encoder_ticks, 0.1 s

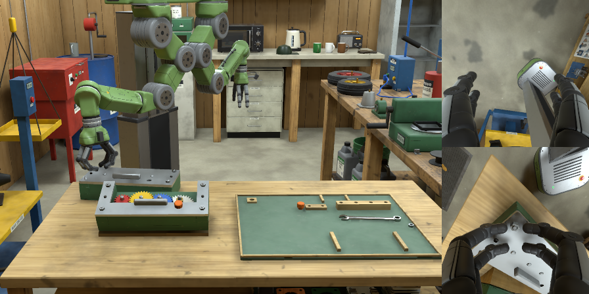R joints 98 -51 80 77 137 134 -40, 68 -489 929, 12 -3 -99, 27 96 0, 22, tips 19 -19 131, 18 19 130, -18 18 131, -18 -18 130. L joints 92 -49 78 90 73 -163 112, 70 468 978, 0 0 -100, 66 -76 0, 126, tips 18 74 147, 18 -74 147, -18 -74 147, -18 74 147. Torso joints 774. Base. Camera 1211 -1559 1498, -50 81 -31, 85 53 0
3165,1469,2963,2926,3611,3573,1591,22,19,-19,131,18,19,130,-18,18,131,-18,-18,130,3096,1486,2930,3068,2876,198,3319,126,18,74,147,18,-74,147,-18,-74,147,-18,74,147,774,0,0,2048

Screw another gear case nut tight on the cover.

3164,1463,2998,2886,3576,3619,1252,22,19,-19,131,18,19,130,-18,18,130,-18,-19,130,3096,1484,2935,3066,2881,193,3324,126,18,74,147,18,-74,147,-18,-74,147,-18,74,147,772,0,0,2048
